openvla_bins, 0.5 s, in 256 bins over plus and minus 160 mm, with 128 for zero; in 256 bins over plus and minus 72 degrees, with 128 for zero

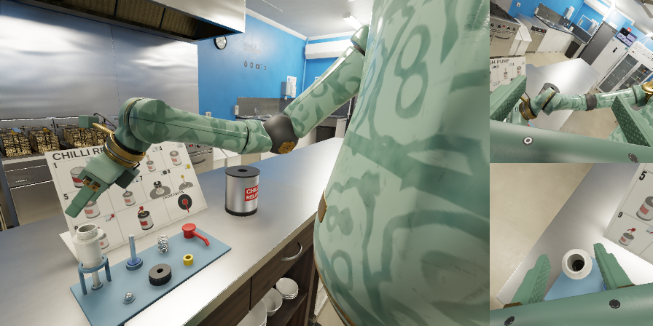R -313 75 451, -66 73 17, -9 -29 95, 56. L -254 -200 178, 30 -19 93, 91 -23 -34, 110. Base. Camera 422, 3 -96 -28

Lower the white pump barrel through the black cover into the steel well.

125 144 133 127 128 129 126 128 128 128 128 128 128 255 128 128 128
